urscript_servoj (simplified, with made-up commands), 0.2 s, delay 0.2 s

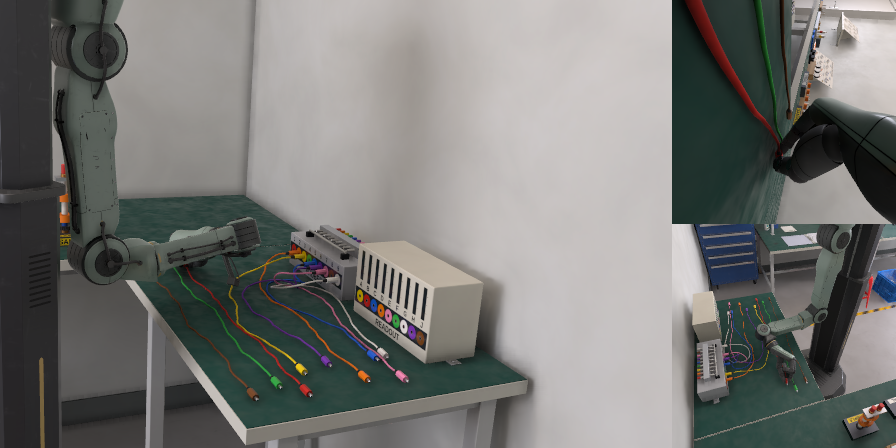R joints 15 -2 99 68 -103 -155, 479 124 19, 61 60 -53, -68 73 5, 0, tips 19 45 148, 21 71 151, 8 53 85, -13 48 76. Torso joints 639. Base. Camera -918 -1265 663, 80 54 -26, 58 -81 8
servoj([0.2683, -0.0401, 1.7343, 1.1840, -1.7900, -2.7045])
rq_move(255)
set_thumb([0.019, 0.045, 0.148])
set_index([0.021, 0.071, 0.151])
set_middle([0.008, 0.053, 0.085])
set_ring([-0.013, 0.048, 0.076])
set_torso([0.639])
set_base([0.000, 0.000, 0.0000])

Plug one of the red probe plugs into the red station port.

servoj([0.2830, 0.0576, 1.7740, 1.1697, -1.8322, -2.6079])
set_thumb([0.020, 0.050, 0.147])
set_index([0.022, 0.064, 0.149])
set_middle([0.008, 0.053, 0.078])
set_ring([-0.013, 0.049, 0.071])
